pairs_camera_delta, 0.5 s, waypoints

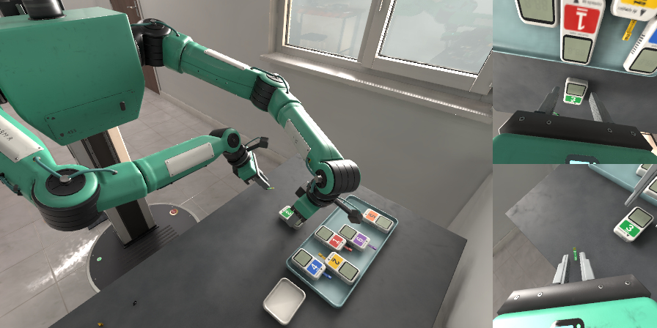R 58 59 813, 58 59 57, 11 63 -77, 20. L 147 142 699, -21 55 81, -74 45 -50, 60. Camera 589, -2 -78 -63

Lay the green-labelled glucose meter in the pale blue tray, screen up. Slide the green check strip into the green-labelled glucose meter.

R: position x=+6 y=+12 z=+10 rotation rx=+0.0 ry=+0.1 rz=-0.1 | L: position x=-1 y=+15 z=+11
